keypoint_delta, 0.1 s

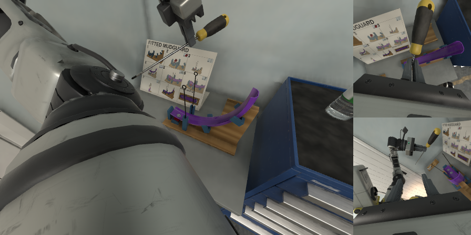R 278 26 205, -91 22 35, 41 63 66, 50. L 38 121 406, 36 86 36, 51 14 -85, 5. Base. Head 60 48. Camera 1269, 0 74 67, 100 0 0

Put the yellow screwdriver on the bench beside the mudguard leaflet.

R500501500500499500500499500 L481518541486504506483509492 B500500500
